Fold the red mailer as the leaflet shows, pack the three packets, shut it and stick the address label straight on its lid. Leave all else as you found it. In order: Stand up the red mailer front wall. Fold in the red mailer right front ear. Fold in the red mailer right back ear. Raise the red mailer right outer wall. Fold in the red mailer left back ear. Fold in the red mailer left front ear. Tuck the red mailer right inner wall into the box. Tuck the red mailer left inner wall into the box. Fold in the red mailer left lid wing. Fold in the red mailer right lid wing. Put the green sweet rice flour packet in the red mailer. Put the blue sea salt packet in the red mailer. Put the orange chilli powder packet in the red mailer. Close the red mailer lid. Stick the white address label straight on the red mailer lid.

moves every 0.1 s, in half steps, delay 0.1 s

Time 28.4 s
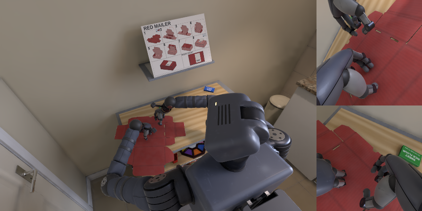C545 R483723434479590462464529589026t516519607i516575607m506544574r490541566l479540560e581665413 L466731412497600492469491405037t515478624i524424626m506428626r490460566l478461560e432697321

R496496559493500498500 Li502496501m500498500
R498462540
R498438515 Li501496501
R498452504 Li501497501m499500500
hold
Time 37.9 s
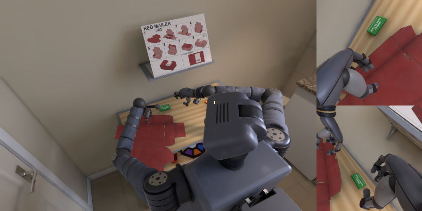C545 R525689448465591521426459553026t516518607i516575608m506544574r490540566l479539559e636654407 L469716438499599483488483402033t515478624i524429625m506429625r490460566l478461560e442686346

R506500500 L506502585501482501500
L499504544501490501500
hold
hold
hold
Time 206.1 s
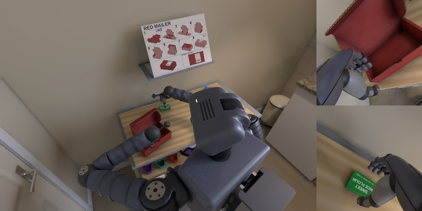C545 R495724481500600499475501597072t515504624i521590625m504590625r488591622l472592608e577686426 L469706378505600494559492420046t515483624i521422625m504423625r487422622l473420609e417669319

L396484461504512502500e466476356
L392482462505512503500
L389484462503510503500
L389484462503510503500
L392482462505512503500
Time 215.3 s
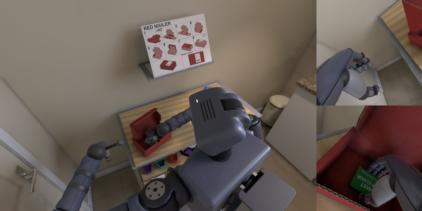C545 R474732403500600500434500575055t515511624i521581625m504581626r488581622l472577609e561683425 L418698359500600500544500410046t515483624i521422625m504423625r487422622l473420609e414653257

Rt500495500i500506500l501510500
hold
Ri500502500
Rl500502500
hold
Rl500502500
Rt501501500
hold
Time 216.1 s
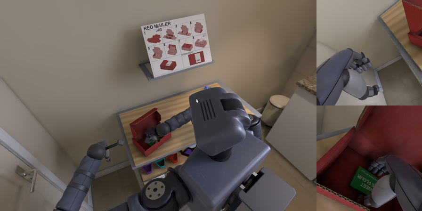C545 R474732403500600500434500575068t514505624i521588625m504588626r488588622l473590609e561683425 L418698359500600500544500410046t515483624i521422625m504423625r487422622l473420609e414653257

hold
R504462496t500498500i500503500m500503500r500503500l499504499
R507424493
R511408488i500502500r500502500
R515416481500502500500
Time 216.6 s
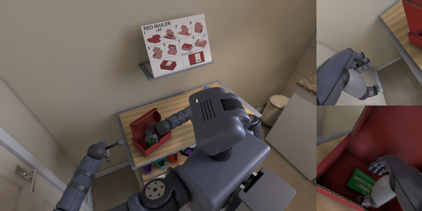C545 R474724403499600500434500575070t515504624i521590625m504590626r488590622l472592608e561680426 L418698359500600500544500410046t515483624i521422625m504423625r487422622l473420609e414653257

R526426463500518500500e472474501
R541438453499536499500e456470496
R554456474499544499500e470460502
R563470505501548499500e498452515
R571482541501548499500e528442526
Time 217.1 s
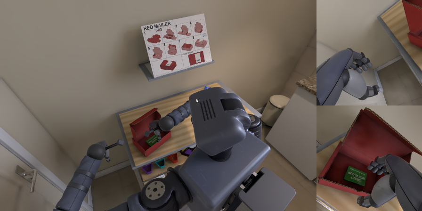C545 R483706395499600500451500587071t515504624i521590625m504591626r488591622l472592608e555671427 L418698359500600500544500410046t515483624i521422625m504423625r487422622l473420609e414653257

R575488567499548499500e555432532
R577492578499548499500e566424530
R578492576500548500500e574424526
R576490574500546500500e574428517
R575490575500546497500e570426510 Le500500500
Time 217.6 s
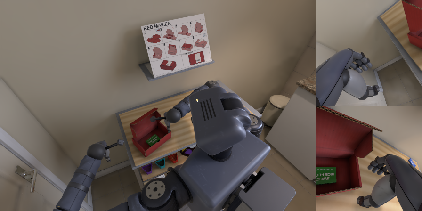C545 R503703411499600500493500600071t515504624i521590625m504591626r488591622l472592608e568654434 L419698359500600500544500410046t515483624i521422625m504423625r487422622l473420609e414653257

R575490575500546497500e566426503
R575490575500548500500e570432497
R575490575500548500500e564436491
R576490574499546499500e564444488
R575488575499546499500e562468488
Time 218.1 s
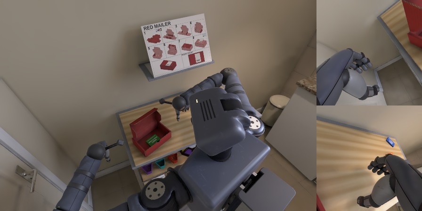C545 R523700431499600500536500593071t515504624i521590625m504591626r488591622l472593608e587636435 L418698359500600500544500410046t515483624i521422625m504423625r487422622l473420609e414653257

R569490569501544499500e556492491
R544496544501528499500
hold
hold
hold
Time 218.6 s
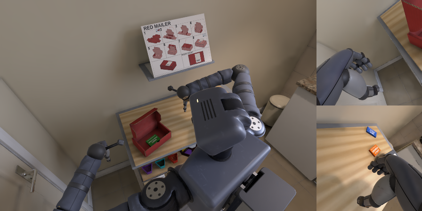C545 R537698444499600500562501578071t515504624i521590625m504591626r488591622l472593608e599632433 L419698359500600500544500410046t515483624i521422625m504423625r487422622l473420609e414653257

hold
B500500501
R501500501 B500500511
B500500528
L497500497 B500500546
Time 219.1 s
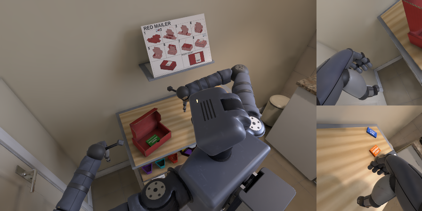C545 R535698444500600500561500579071t515504624i521590625m504591626r488591622l472593608e597632433 L418698358500600500544500410046t515483624i521422625m504423625r487422622l473420609e414653256

R495498497 L496500493 B500500556
B500500558
B500500551
B500500536
L503500503 B500500516
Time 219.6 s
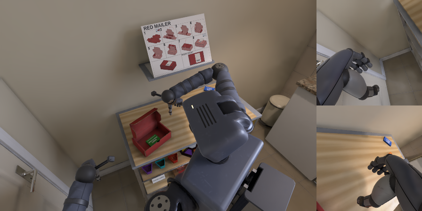C545 R509698439500600500545500589072t515504624i521590625m504591626r488591622l472593608e572632440 L410698332500600500560500420046t515483624i521422625m504423625r487422622l473420609e426653232

R505500503 L502500506
R504500502
hold
hold
R499500499
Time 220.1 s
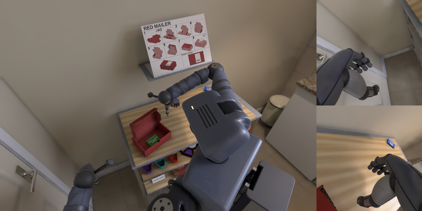C545 R506698439500600500542500591071t515504624i521590625m504591626r488591622l472593608e569632441 L410698329500600500563500422046t515483624i521422625m504423625r487422622l473420609e428653229

hold
hold
R532510533
R563518565
R579522580
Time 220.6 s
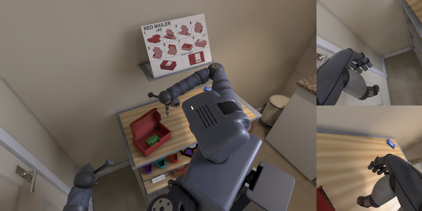C545 R508699441500600500542500591072t515504624i521590625m504591626r488591622l472593608e572633441 L410698329500600500563500422046t515483624i521422625m504423625r487422622l473420609e428653229

R580520581e594522489
R576522580e587520484
R573520580e581520479
R575522578
R575520578
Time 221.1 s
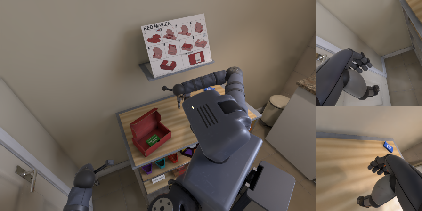C545 R528705462500600500542501591072t515504624i521590625m504591626r488591622l472593608e597639438 L410698329500600500563500422046t515483624i521422625m504423625r487422622l473420609e428653229

R576522580
R576522580
R575520578
R575520578
R573520580
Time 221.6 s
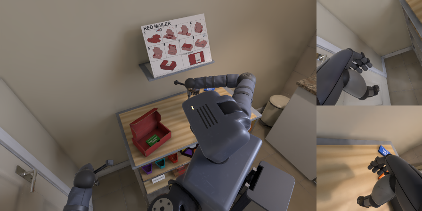C545 R549711483500600499542501591072t515504624i521590625m504591626r488591622l472593608e612645431 L410698329500600500563500422046t515483624i521422625m504423625r487422622l473420609e428653229

R573522580
R575522578
R575522578
R573520580
R573520580
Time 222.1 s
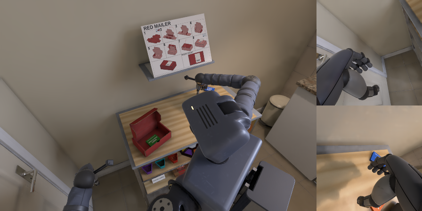C545 R569717504500600499542501591072t515504624i521590625m504591626r488591622l472593608e617648429 L410698329500600500563500422046t515483624i521422625m504423625r487422622l473420609e428653229

R573520580
R573522580
R573522580e454500527
R566520575e443506532
R540510548e459506520
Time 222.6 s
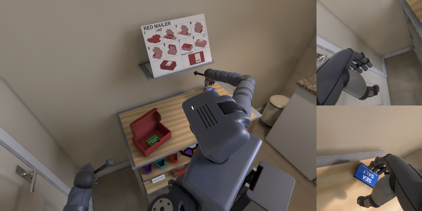C545 R589722526500600499542501591072t515504624i521590625m504591626r488591622l472593608e610648433 L410698329500600500563500422046t515483624i521422625m504423625r487422622l473420609e428653229

R510504518
R497498503
hold
R497502500
R496512501
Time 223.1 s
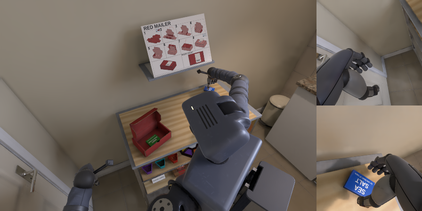C545 R595724532500600500542500591072t515504624i521590625m504591626r488591622l472593608e604649435 L410698329500600500563500422046t515483624i521422625m504423625r487422622l473420609e428653229

R494524500500502500500
R497540500
R499546499
R500532500
R500512500
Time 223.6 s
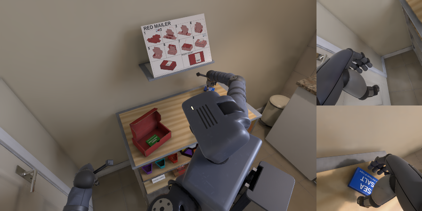C545 R594731532500600500543500590072t515504624i521590625m504591626r488591622l472593608e601652437 L410698329500600500563500422046t515483624i521422625m504423625r487422622l473420609e428653229

hold
hold
Rt500505500i500496500m500496500r500496500l500493501
Ri500495500m500495500r500495500
Rt500505500i500495500r500495500l500493500
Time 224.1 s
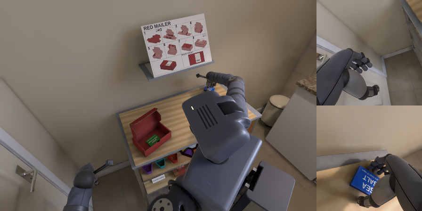C545 R594733532500600500543500590071t515504624i521590625m504591626r488591622l472592608e600653437 L410698329500600500563500422046t515483624i521422625m504423625r487422622l473420609e428653229

Rt500505500i500495500m500495500r500495500l500495500
Ri500495500m500495500r500495500l500494500
Rt500504500i500495500m500495500r500495500l500494500
Rt500504500i500495500m500495500r500495500l500494500
Rt500504500i500495500m500495500r500495500l500494500
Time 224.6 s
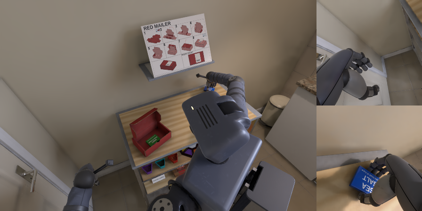C545 R594733532500600500543500590055t515512624i521581625m504584626r488582622l472579609e600653437 L410698329500600500563500422046t515483624i521422625m504423625r487422622l473420609e428653229

Rt500499500i500501500m500495500r499500500l500494500
Ri500501500m500495500r500501500l500494500
Rm500494500l500495500
Rt500505500i500497500m500499500r500499500l501505500
Rt500512499i500494500m500499499
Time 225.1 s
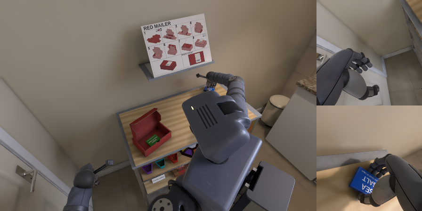C545 R594733532500600500543500590054t515511624i521580625m504578626r487580622l472569609e600653437 L410698329500600500563500422046t515483624i521422625m504423625r487422622l473420609e428653229

Rt501517498i500492499m500497499r500498500
Rr500498500
Rt501516498i500491499m500494499l500499500
Rt500515498
Rr500498500
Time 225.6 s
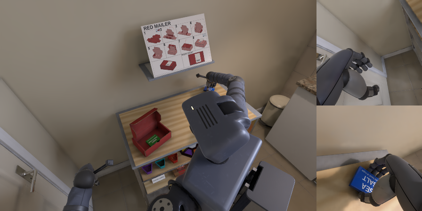C545 R594733532500600500543500590050t516514624i521578625m504579626r487579622l473575609e600653437 L410698329500600500563500422046t515483624i521422625m504423625r487422622l473420609e428653229

hold
R499496499
R496476493
R491454484500498500500
R473456457500492500500
R455468428500486500500
R443478412500482500500
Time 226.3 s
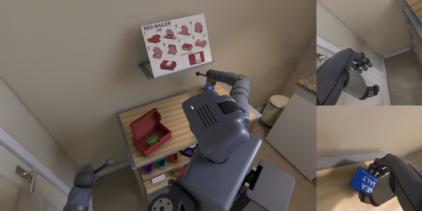C545 R592727529500600500542500591050t516514624i521578625m504579626r487579622l473575609e608649434 L410698329500600500563500422046t515483624i521422625m504423625r487422622l473420609e428653229

R441482406500480500500
R438484406499480501500
R436486404499480501500
R438486403497480500500
R438486403497480500500
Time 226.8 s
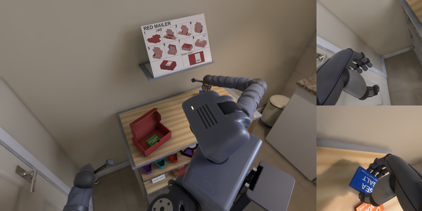C545 R575721503500600501525499597050t516514624i521578625m504579626r487579622l473575609e624650423 L410698329500600500563500422046t515483624i521422625m504423625r487422622l473420609e428653229

R439486404497480500500
R439486404499480501500
R438486403499480501500
R438486403497482500500
R439486404497482500500
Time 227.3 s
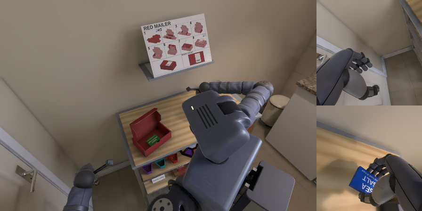C545 R559717478500600501507499600050t516514624i521578625m504579626r487579622l473575609e629650418 L410698329500600500563500422046t515483624i521422625m504423625r487422622l473420609e428653229

R438486406499480499500
R438486406500480500500
R438484406499480501500
R439486407493480498500
R439486407486482493500
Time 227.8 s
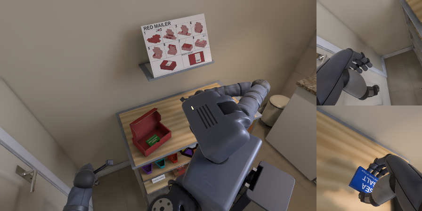C545 R544713455500600501491499600050t516514624i521578625m504579626r487579622l473575609e625649422 L410698329500600500563500422046t515483624i521422625m504423625r487422622l473420609e428653229

R436484410477482489500e424480553 Le499500499
R435484411468480482500
R435484411474480483500
R436486407482480486500
R436484404491480487500e372470539
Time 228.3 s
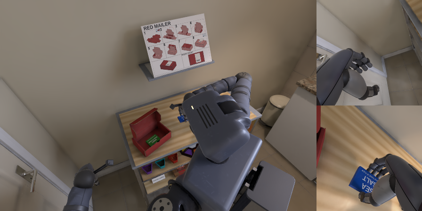C545 R526709427512598483473520594050t516514624i521578625m504579626r487579622l473575609e604644435 L410698329500600500563500422046t515483624i521422625m504423625r487422622l473420609e428653229

R436484404494480487500e361458530
R435484405498480489500e353454515
R436484407503480495500e353466499
R436486412507480502500e363478487
R435492424511480509500e379484481
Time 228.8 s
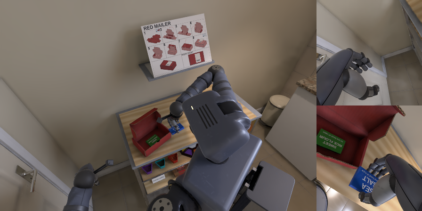C545 R511705405525595482461527588050t516514624i521578625m504579626r487579622l473575609e567635441 L410698329500600500563500422046t515483624i521422625m504423625r487422622l473420609e428654229

R426506464511482522500e422500484
R416518505514482533500e461516492
R410530531512482535500t499515498m501494499r501497499e490536504
R410536540510482529500e497546505
R423546539506484516500e494542502
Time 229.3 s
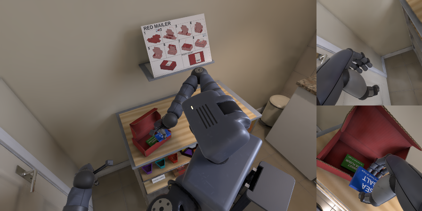C545 R488707396507600497441507581050t515514624i521578625m504578626r487579622l473575609e547637438 L410698329500600500563500422046t515483624i521422625m504423625r487422622l473420609e428653229

R438554533504488507500e489534499
R463566525e487538498
R485570516e492540499
R496562511
R500546506
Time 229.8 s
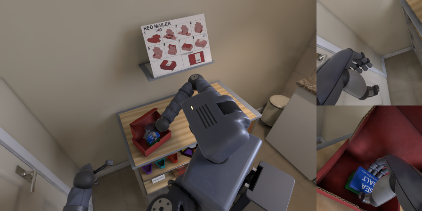C545 R474720402501600500434500575050t515514624i521578625m504578626r488578621l473575609e544647438 L410698329500600500563500422046t515483624i521422625m504423625r487422622l473420609e428654229

R500524503
hold
Rt500516498m500495499r500498500
hold
Rt500512499i499494499m500496499r500499500
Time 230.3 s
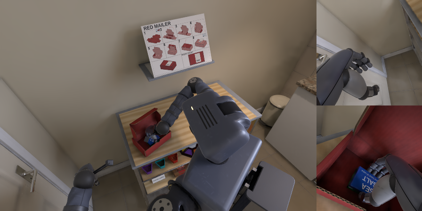C545 R473729403500600500434500575049t515514624i521578625m504578626r488579622l473575609e544651438 L410698329500600500563500422046t515483624i521422625m504423625r487422622l473420609e428654229

Rt500504500i500498500m500499500r500499500
Rt500499500i500501500m500501500r500501500l500501500
Rt500498500i500502500m500502500r500502500l500503500
Rt500497500i500503500m500503500r500504500l500504500
Rt500496500i500504500m500504500r500505500l500505500
Rt500494500i500507500m500507500r500507500l500513500
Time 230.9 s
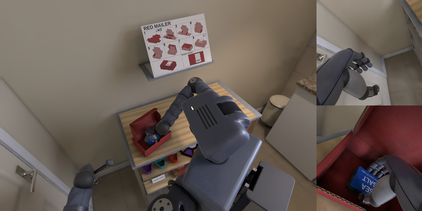C545 R473729403500600500434500575056t515510624i521581625m504581626r488582622l473578609e544651438 L410698329500600500563500422046t515483624i521422625m504423625r487422622l473420609e428654229

Rt500496500
hold
hold
Rr500501500
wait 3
R501468499t500492500i500509500m500509500r500509500l499508497
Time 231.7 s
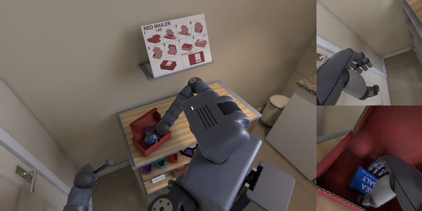C545 R473729403500600500434500575067t515505624i521587625m504588626r488588622l473589609e544651438 L410698329500600500563500422046t515483624i521422625m504423625r487422622l473420609e428654229

R503434495t500484499i500516500m500517500r500513500l499513494e511458504 Le500498500
R510418481500498500500i500512500e508448503
R521422463500494500500i500507499r500508500l500507496e506454500
R529438437500486500500t500494498m500504499r500505500e493464495
R535456416500480497500t500498499e474476488
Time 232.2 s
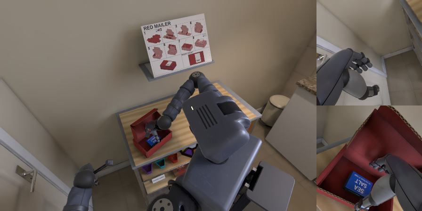C545 R476712398499600500432499573096t515490624i521603625m504604626r488603622l473599605e545642438 L410698329500600500563500422046t515483624i521422625m504423625r487422622l473420609e428653229

R538466405501476492500l499504498e455476479
R538470405498476486500l499504498e446472473
R540474419495476473500m500499500
R543480446491474463500
R551492497488474465500
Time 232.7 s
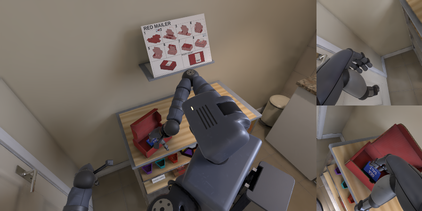C545 R487703375514599500419512557096t515489623i521603625m504605625r488605622l472603603e535635433 L410698329500600500563500422046t515483624i521422625m504423625r487422622l473420609e428653229

R561504545483476472500
R569510578476478476500
R571512589473480481500
R572512591473480494500e689532517
R574512587477480507500e700534494
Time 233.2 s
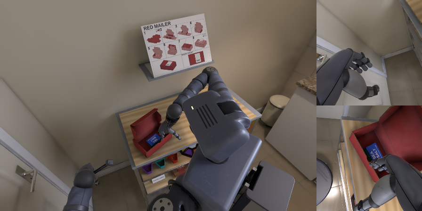C545 R505704389536592487414539534096t515489623i521603625m504605625r488605622l472603603e563638441 L410698329500600500563500422046t515483624i521422625m504423625r487422622l473420609e428653229

R575512588482480519500e705538466
R578512588490480528500
R580512587504478534500
R580510584516476539500
R579510583526476536500
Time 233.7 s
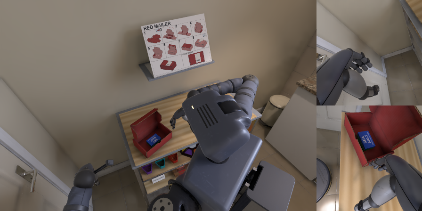C545 R525708412518597485403520513096t515489623i521603625m504605625r488605622l472603603e614647430 L410698329500600500563500422046t515483624i521422625m504423625r487422622l473420609e428653229

R579512583531476529500e607524389
R576514583526476520500
R573514585519474513500
R574514587511474504500
R573512588506474500500e509508486
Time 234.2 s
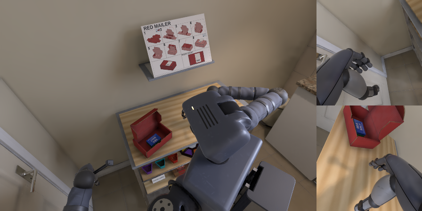C545 R544711435498600507400498493096t515489623i521603625m504605625r488605622l472603603e640652405 L410698329500600500563500422046t515483624i521422625m504423625r487422622l473420609e428653229

R573512588503474500500e497512503
R573512588503474500500e491510514
R571512587504474499500e486506520
R573512585504476499500
R571512587501476499500
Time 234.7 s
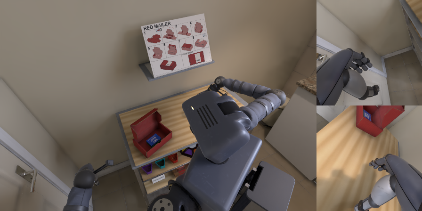C545 R564714458495599509405498470096t515489623i521603625m504605625r488605622l472603603e639654405 L410698329500600500563500422046t515483624i521422625m504423625r487422622l473420609e428653229

R574514587501476499500
R573512588504474499500
R573514588504476499500t500499500
R576520585503478497500t495489498
R566516578501478499500
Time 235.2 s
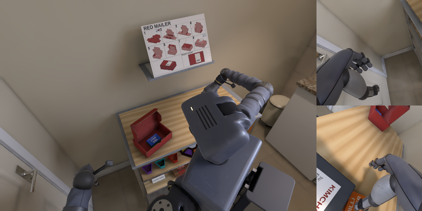C545 R583717481493599509413499450096t516490623i521603625m504605625r488605622l472603603e629651418 L410698329500600500563500422046t515483624i521422625m504423625r487422622l473420609e428653229

R548508557501484499500t499500500
R518502527t500501500
R504500504503498497500
hold
hold
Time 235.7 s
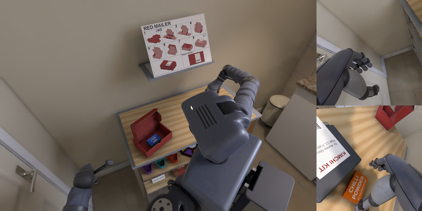C545 R591719490493599510419500442096t515489623i521603625m504605625r488605622l472603603e616649429 L410698329500600500563500422046t515483624i521422625m504423625r487422622l473420609e428653229

R501530504
R501558507
R501568504e465528518
R501558501e475528511
R501534499e488520505
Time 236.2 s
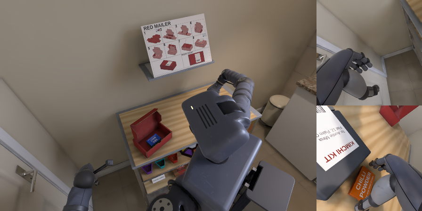C545 R591730491493599510419500442096t515489623i521603625m504605625r488605622l472603603e611652432 L410698329500600500563500422046t515483624i521422625m504423625r487422622l473420609e428653229

hold
hold
hold
R500500500
hold
